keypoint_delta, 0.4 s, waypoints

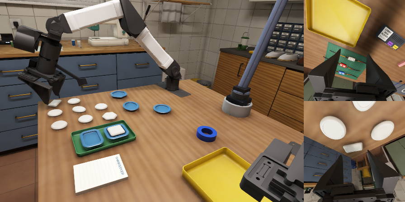R -349 296 600, -40 92 0, 0 0 -100, 72. L 204 205 141, -1 100 5, 67 5 -74, 75. Camera 326, 2 44 90, 100 -6 0

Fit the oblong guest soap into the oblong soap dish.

R499513500498499499499499499 L500500500
